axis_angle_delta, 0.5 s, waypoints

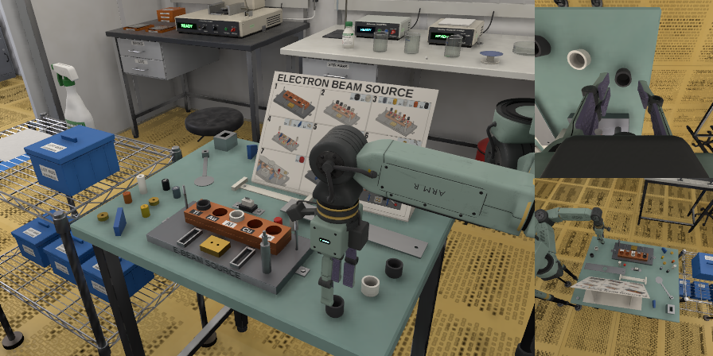R 444 382 66, 0 0 -100, 0 100 0, 46. Base. Camera 211 909 595, 49 -72 -49, -84 -54 -5

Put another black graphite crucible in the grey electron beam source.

position: 0.0 -0.1 -2.8; rotation: 0.97 -0.01 0.25 0.1
base: 0.0 0.0 0.0
